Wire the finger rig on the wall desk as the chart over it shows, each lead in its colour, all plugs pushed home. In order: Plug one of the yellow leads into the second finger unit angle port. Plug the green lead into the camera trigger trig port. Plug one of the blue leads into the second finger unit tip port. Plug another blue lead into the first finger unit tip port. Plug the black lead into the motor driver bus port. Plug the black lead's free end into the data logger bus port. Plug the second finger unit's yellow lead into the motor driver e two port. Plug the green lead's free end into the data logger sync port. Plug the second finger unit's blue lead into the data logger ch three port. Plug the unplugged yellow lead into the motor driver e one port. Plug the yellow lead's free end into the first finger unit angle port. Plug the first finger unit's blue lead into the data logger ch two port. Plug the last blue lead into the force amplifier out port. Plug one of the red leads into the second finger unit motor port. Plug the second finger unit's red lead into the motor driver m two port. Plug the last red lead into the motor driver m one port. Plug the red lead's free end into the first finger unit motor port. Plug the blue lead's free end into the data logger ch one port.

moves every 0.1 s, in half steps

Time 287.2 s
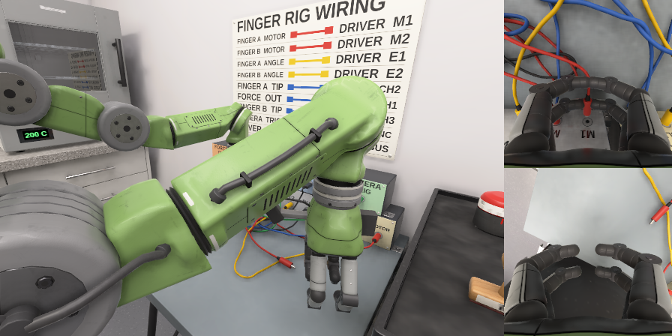C518 R529571322500600500514500599020t518482630i518518631m482518631r482482631e466528283 L491586432500600500424500565000t518506629i518496629m482489629r482511629e432521382

hold
hold
L498496501
L502496506
L505496509
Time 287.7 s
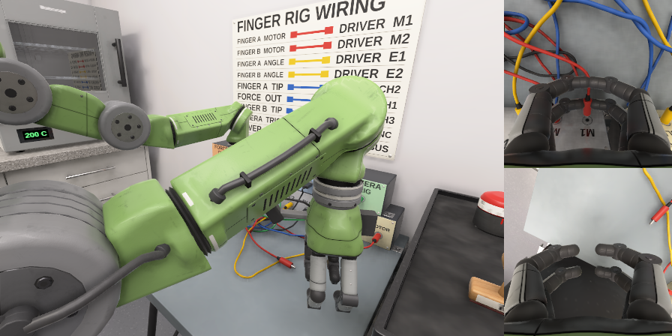C518 R529571322500600500514500599020t518482630i518518631m482518631r482482631e466528283 L492586432500600500424500565000t518506630i518496629m482489629r482511629e432520382

L505496509
L505498509
L505500509
L505500509
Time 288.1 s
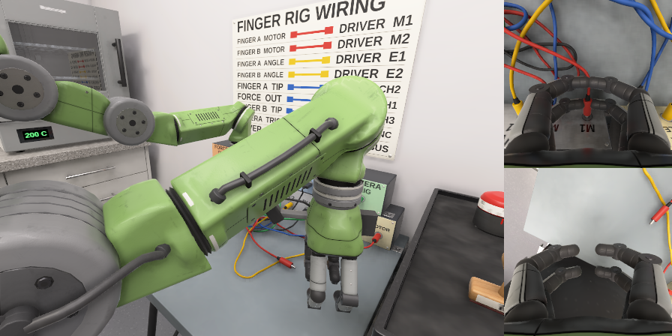C518 R529571322500600500514500599020t518482630i518518631m482518631r482482631e466528283 L493586434500600500424500565000t518506630i518496629m482489629r482511629e434518384

L505496509
L506494508
L508492509
L509492511
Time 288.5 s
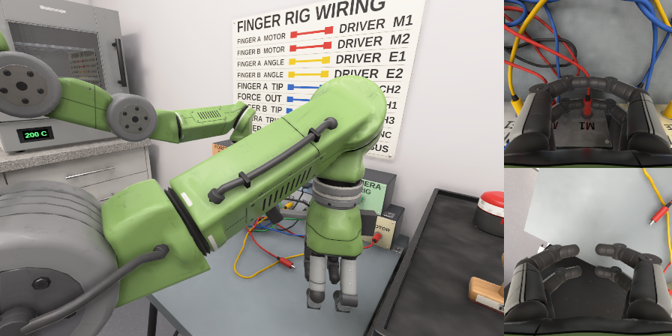C518 R529571322500600500514500599020t518482630i518518631m482518631r482482631e466528283 L494586435500600500424500565000t518506630i518496629m482489629r482511629e436517385

L512490514
L513488515
L516488518
L516488518502500499500
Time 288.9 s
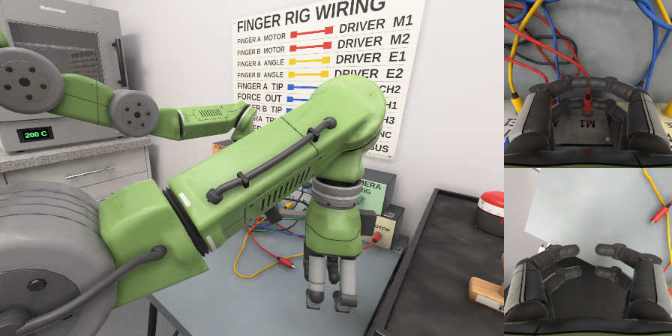C518 R529571322500600501514499599020t518482630i518518631m482518631r482482631e466528283 L495585436499600499424500565000t518506630i518496629m482489629r482511629e437515387

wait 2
L513488518
L517486520
L519484523503500497500
L522484526506500495500
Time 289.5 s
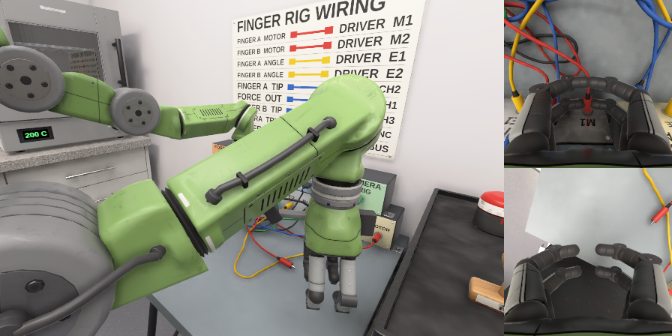C518 R529571322500600501514499599020t518482630i518518631m482518631r482482631e466528283 L495585436500600499424500565000t518506630i518496629m482489629r482511629e438514387

L522482526
L522482526506502498500
Lt500483487m500525482
Lt500481485i500527478r500473480
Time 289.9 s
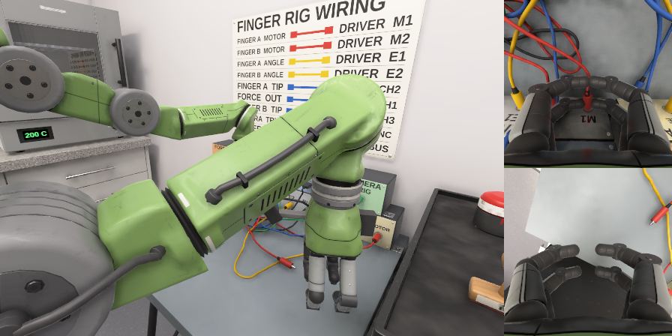C518 R529571322500600501514499599020t518482630i518518631m482518631r482482631e466528283 L496585437501600501424500565000t519507631i518495631m482489630r482511631e438515387

L515484521m500526481
L513488518i500527477
L508498512
L505504509
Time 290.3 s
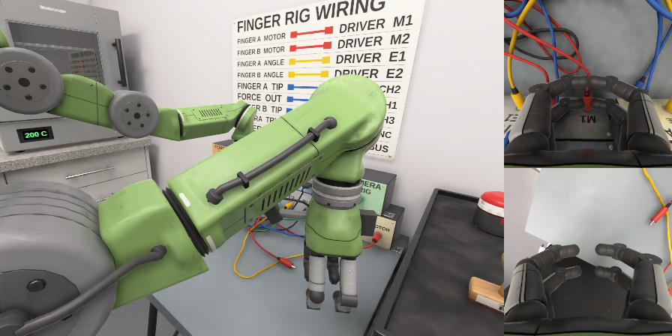C518 R529571322500600501514499599020t518482630i518518631m482518631r482482631e466528283 L496585437501600502424500565000t519507632i518495631m482489630r482511631e437515387

L504504507
hold
hold
hold
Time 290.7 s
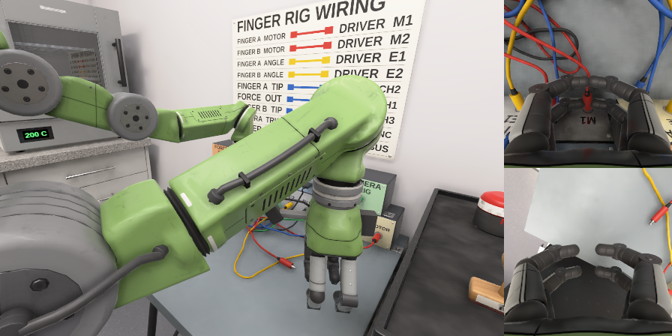C518 R529571322500600501514500599020t518482630i518518631m482518631r482482631e466528283 L496585437502600503424500565000t519507632i518495631m482489629r482511630e436516386

hold
L505502509502500499500
L505504509509500492500
L506504510512500490500
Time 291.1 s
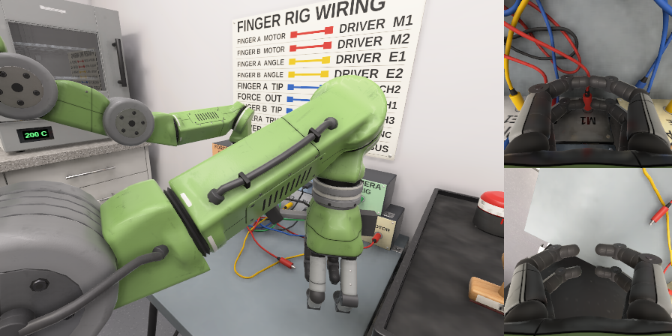C518 R529571322500600501514500599020t518482630i518518631m482518631r482482631e466528283 L496586437505600505424500565000t519507632i518495631m482489629r482511630e435519384

L509504513511500491500
L510500515506500495500
L510498515
L514496517503500500500
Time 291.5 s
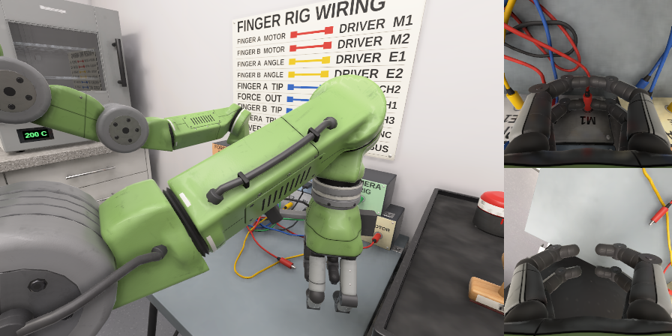C518 R529571322500600501514499599020t518482630i518518631m482518631r482482631e466528283 L497586438509599510424500565000t519507632i518495631m482489629r482511630e432522382

hold
L500502503500500500500
L500500503
hold
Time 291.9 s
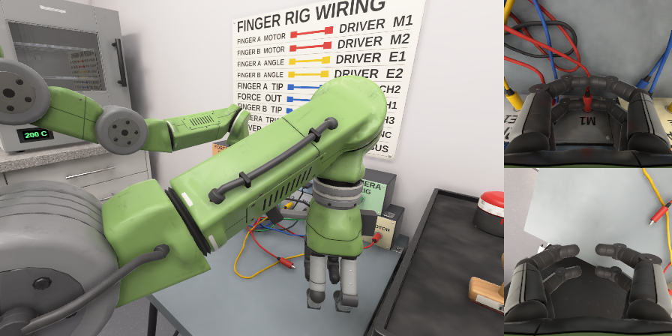C518 R529571322500600500514500599020t518482630i518518631m482518631r482482631e466528283 L496587438510599511424500565000t519507632i518495631m482489629r482511629e431523381

hold
hold
hold
hold
L500498500
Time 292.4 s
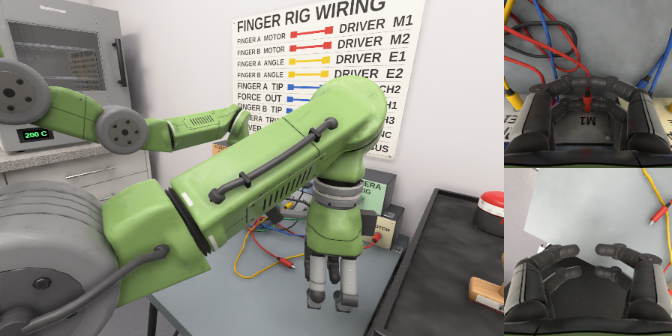C518 R529571322500600500514500599020t518482630i518518631m482518631r482482631e466528283 L496587438510599511424500565000t519507632i518495631m482489629r482511630e432523382

L497498497m500525482r500474481
L497498497t499487489i500519485m500519488r500481488
Lt499500495i500501495m500505497r500495496
Lt500510499i500488499m500494501r500506501
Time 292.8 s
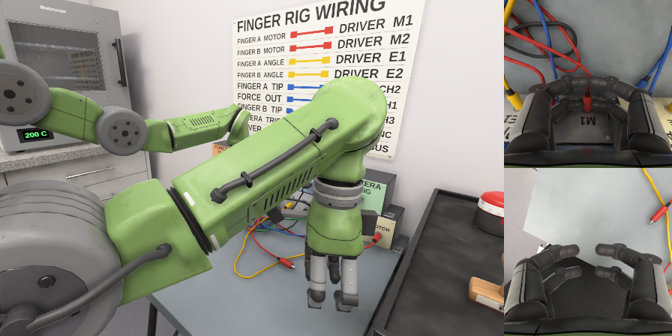C518 R529571322500600500514500599020t518482630i518518631m482518631r482482631e466528283 L496586438510599511424500565000t518508632i518495631m482489629r482511630e431523381

Lt500511499i500486500m500493501r500508501
Lt500510500i500485501m500492501r500508501
Lt500504500i500493501m500494501r500505501
Lt500500501i500498500m500495501r500501500
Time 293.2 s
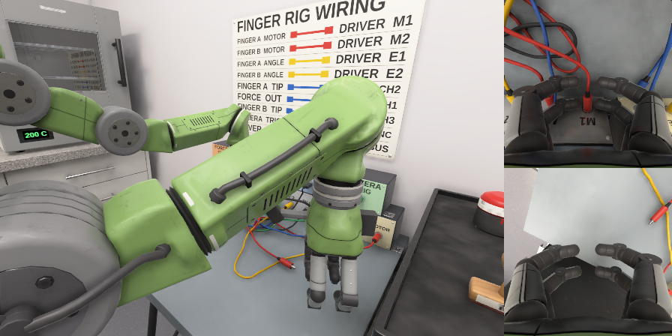C518 R529571322500600500514500599020t518482630i518518631m482518631r482482631e466528283 L496587438509599511424500565022t518519630i518481630m482482630r482519631e431523381

Lt500499500i500501500r500499500
Lt500499500
Lm500497501
L499498498m500498501
hold
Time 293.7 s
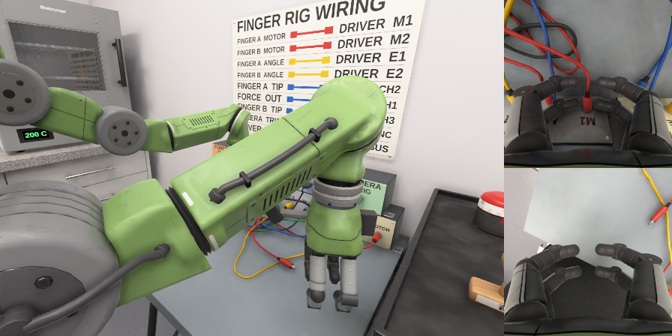C518 R529571322500600500514500599020t518482630i518518631m482518631r482482631e466528283 L496586437509599510424500565020t518518630i518482630m482480630r482518630e431523381

L497498497500500503500m500499501
L492494494497500505500
L487488488491500508500m500500501
L481480493489500509500
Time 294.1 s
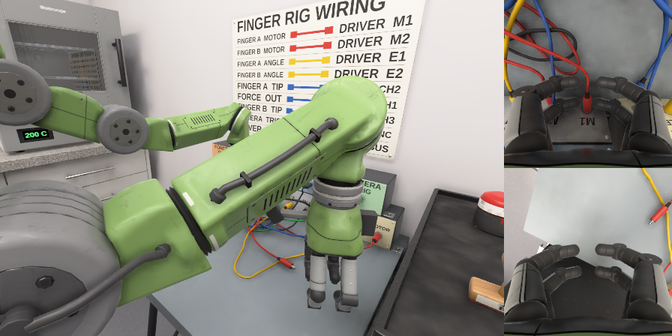C518 R529571322500600500514500599020t518482630i518518631m482518631r482482631e466528283 L495586437507599509424500565020t518518630i518482630m482480631r482518630e432522382

L476470499489500509500m500501500
L470464505491500508500
L469460503491502508500m500501499
L476448494494508505500m500501499
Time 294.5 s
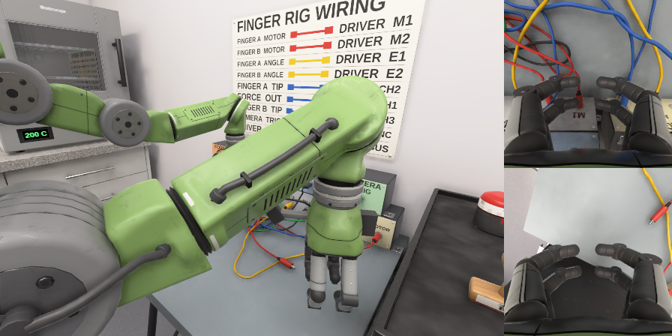C518 R529571322500600500514500599020t518482630i518518631m482518631r482482631e466528282 L490579437501600501424500565020t518518630i518482630m482481631r482518630e432519384

L489434481497514503500
L503418461500524503500
L514410443500534503500m500501500
L525428421498546501500
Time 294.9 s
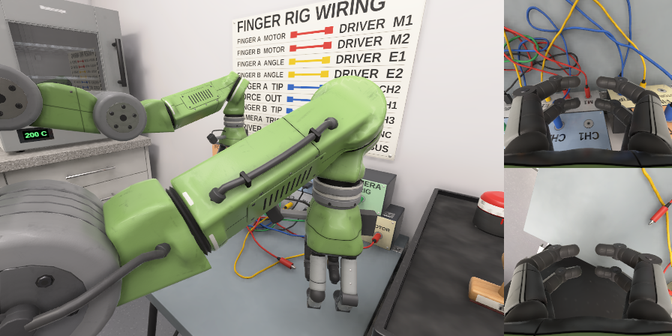C518 R529571322500600500514500599020t518482630i518518631m482518631r482482631e466528282 L489566431500600501433499574020t518518630i518482630m482481631r482518630e431515381

L532458405498558501500
L537484395498564501500
L539496391498566501500
L539506391498566501500
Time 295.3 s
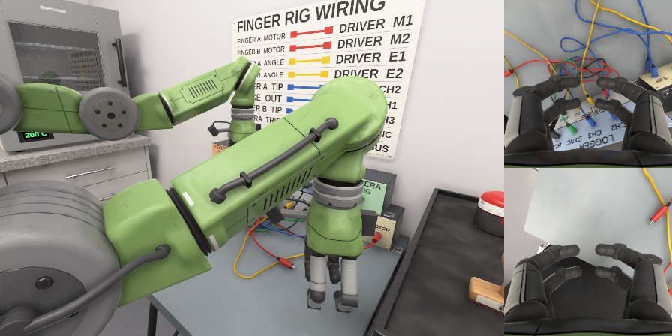C518 R529571322500600500514500599020t518482630i518518631m482518631r482482631e466528283 L497558410500600501473499596020t518518630i518482630m482482631r482518630e433513371

L538514394498566501500
L540524395497566500500
L541530397499564498500
L541534397499564498500
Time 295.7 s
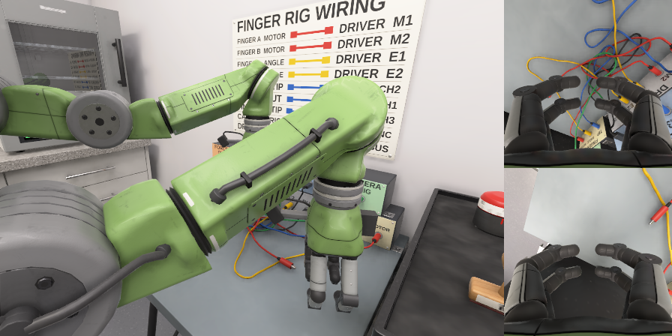C518 R529571322500600500514500599020t518482630i518518631m482518631r482482631e466528283 L506563388499600500519500598020t518518630i518482630m482482631r482518630e435515362

L541536397499564498500
L542538401499560498500
L538542409499554498500
L525552437499538498500e515508477
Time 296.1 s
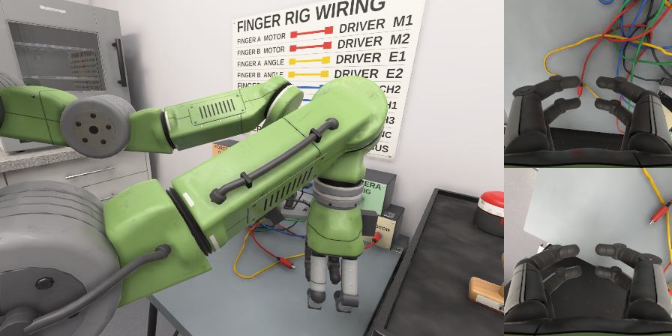C518 R529571322500600500514500599020t518482630i518518631m482518631r482482631e466528283 L514570370499600500555500584020t518518630i518482630m482482631r482518630e440516354

L511560467499520498500e505512488
L499560490499508498500
L497550500
L497530503500498497500
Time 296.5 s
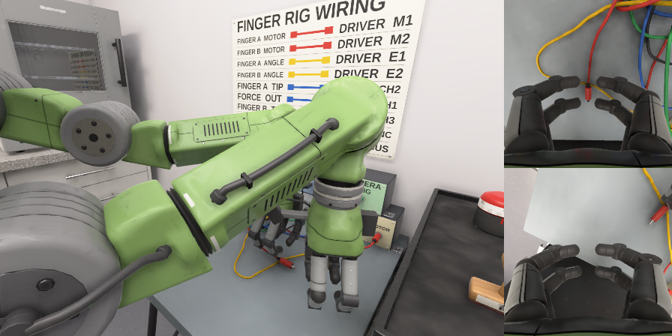C518 R529571322500600500514500599020t518482630i518518631m482518631r482482631e466528283 L516583364498600500567501575020t518518630i518482630m482482631r482518630e441519352

hold
hold
hold
hold
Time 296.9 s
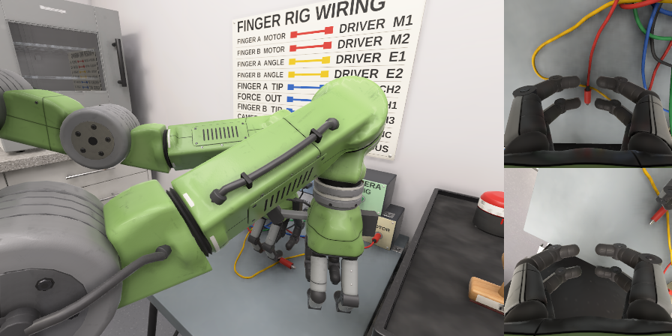C518 R530571322500600500514500599020t518482630i518518631m482518631r482482631e466528283 L517584364499600500566500575020t518518630i518482630m482482631r482518630e441520352

hold
hold
L497498503
hold
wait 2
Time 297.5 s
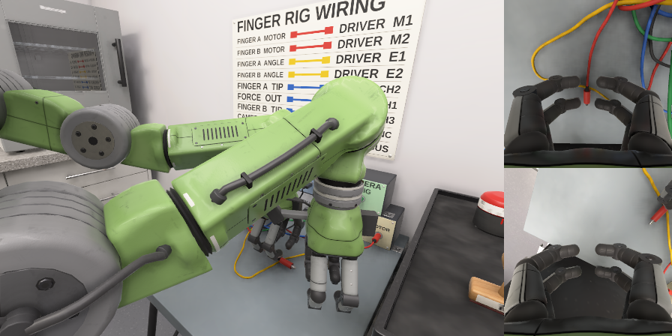C518 R530571322500600500514500599020t518482630i518518631m482518631r482482631e466528283 L516584364499600500566500575020t518518630i518482630m482482631r482518630e441520352

L507510489
L514524480
L513534481
L503534495500500497500
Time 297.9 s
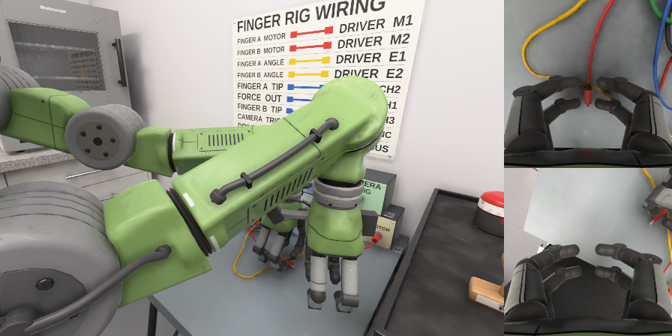C518 R530571322500600500514500599020t518482630i518518631m482518631r482482631e466528283 L519590361499600500566501575020t518518630i518482630m482482631r482518630e443520351

L488522508
L479508515
L483498511
hold
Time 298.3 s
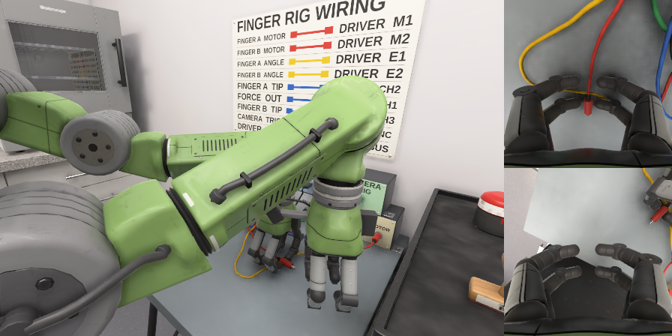C518 R529571322500600500514500599020t518482630i518518631m482518631r482482631e466528283 L517591363500600500566500575020t518518630i518482630m482482631r482518630e440522352

L498498501
L498498501t500497500i500502500m500503500r500497500
Lt500495500i500504500m500505500r500495500
Li500504500m500505500
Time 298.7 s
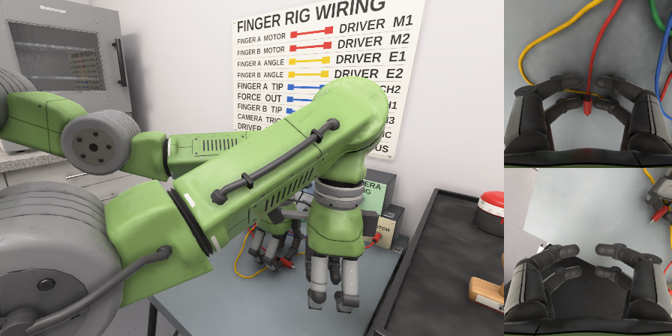C518 R530571322500600500514500599020t518482630i518518631m482518631r482482631e466528283 L517591363500600500566500575016t518516630i518483630m482484631r482516631e440522352

Lt500496500i500504500m500505500r500495500
Lt500497500i500504500m500505500r500495500
Lt500497500i500504500m500501500r500499500
Lt500497500i500504500m500500499r500501499
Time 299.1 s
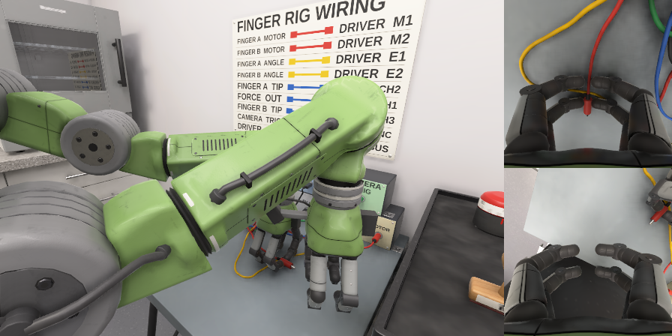C518 R529571322500600500514500599020t518482630i518518631m482518631r482482631e466528283 L517591363500600500566500575006t518511631i518489630m482487632r482513631e440522352

Lt500496500i500505500r500501499
Lt500496500
Lt500496500i500505500
Lt500496500i500505500
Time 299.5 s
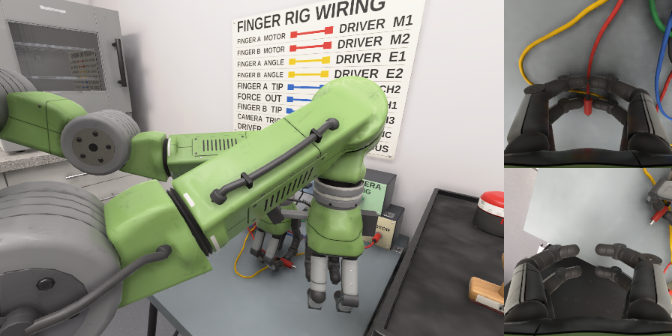C518 R530571322500600500514500599020t518482630i518518631m482518631r482482631e466528283 L517591363500600500566500575000t518507631i518492631m482487631r482514631e440522352

Lt500496500i500505500
Lt500500499i500506499
Lt500493495i500511493m500510495r500490495
Lt500486489i500521484m500520488r500480488
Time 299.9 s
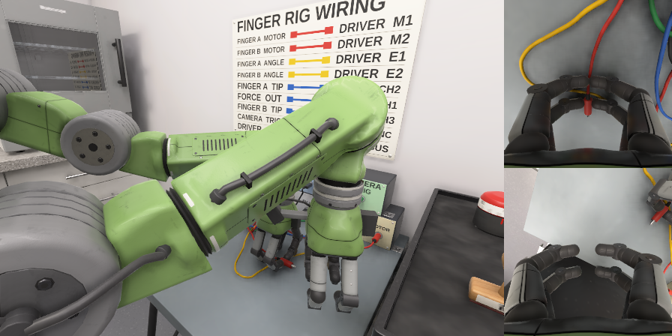C518 R529571322500600500514500599020t518482630i518518631m482518631r482482631e466528283 L517591363500600500566500575000t518508632i518494632m482489630r482512630e440522352

Lt500480484i500527476m500526481r500474481
hold
hold
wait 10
L498482501
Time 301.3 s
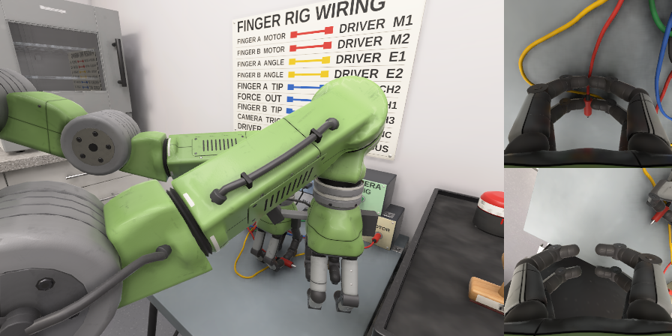C518 R530571322500600500514500599020t518482630i518518631m482518631r482482631e466528283 L517591363500600500566500575000t518507632i518494631m482490629r482511629e440522352

L501464504
L509456511
L513464515
L510476512
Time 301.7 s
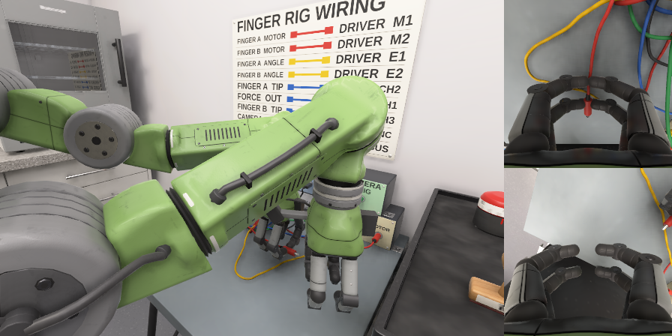C518 R529571322500600500514500599020t518482630i518518631m482518631r482482631e466528283 L518584365500600500566500575000t518507632i518494631m482490629r482511629e442519353

L501490504
hold
hold
L497498500
hold
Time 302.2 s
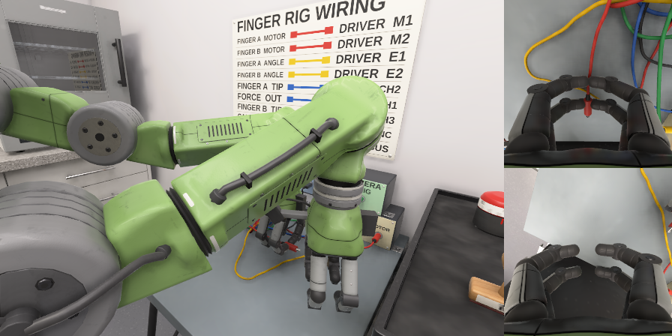C518 R529571322500600500514500599020t518482630i518518631m482518631r482482631e466528283 L519583366500600500566500575000t518507632i518494631m482490629r482511629e443519353

L489494509500494500500
L472486526500484500500
L452478551500472500500
L429472574500458500500
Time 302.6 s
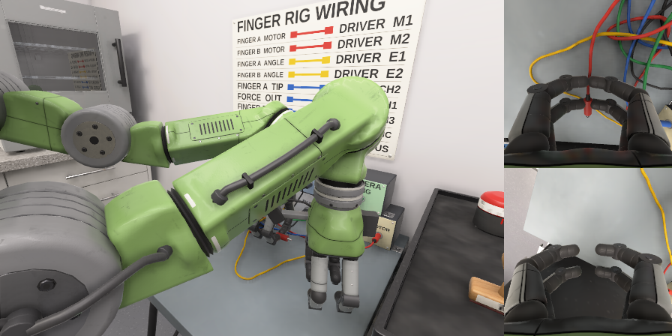C518 R530571322500600500514500599020t518482630i518518631m482518631r482482631e466528283 L513580373500600500555500584000t518507632i518494631m482490629r482511629e438520355

L416472590500448500500
L410476595500444503500
L411480596500444503500
L411482596500444503500
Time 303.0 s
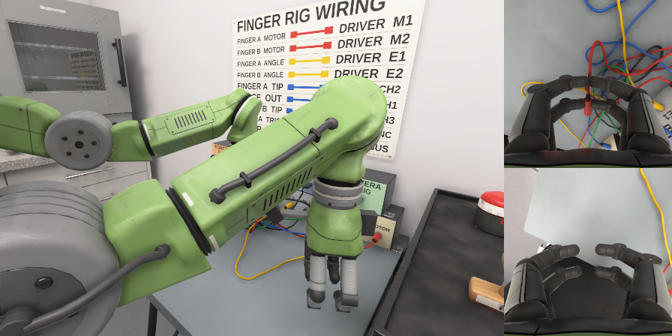C518 R529571322500600500514500599020t518482630i518518631m482518631r482482631e466528283 L495576392501600500518500598000t518507632i518494631m482490629r482511629e426524360

L413484595501444502500
L413482595501444502500
L413482595500442503500
L414482597500442503500
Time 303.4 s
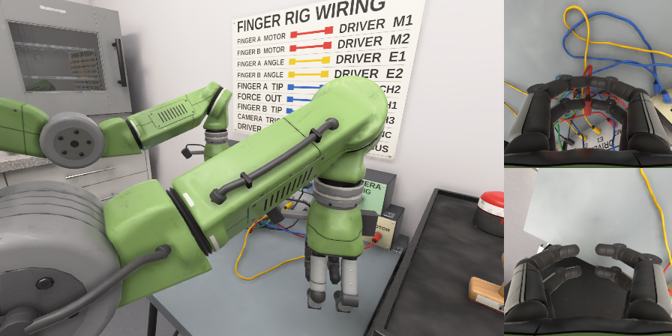C518 R529571322500600500514500599020t518482630i518518631m482518631r482482631e466528283 L477572412500600499479501598000t518507632i518494631m482490629r482511629e417525366

L417482597501444502500
L417482597501444502500e480488538
L419484596501444502500e483486541
L419484596501444502500e484486543
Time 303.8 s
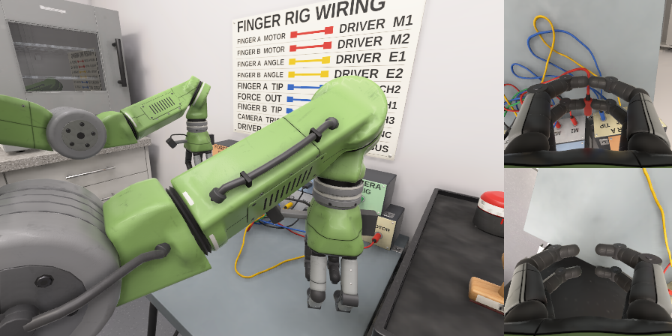C518 R529571322500600500514500599020t518482630i518518631m482518631r482482631e466528283 L461569431500600500442500582000t518507632i518494631m482490629r482511629e413523373

L427490584501450502500
L444492566501462502500
L464494541501476502500
L483496517
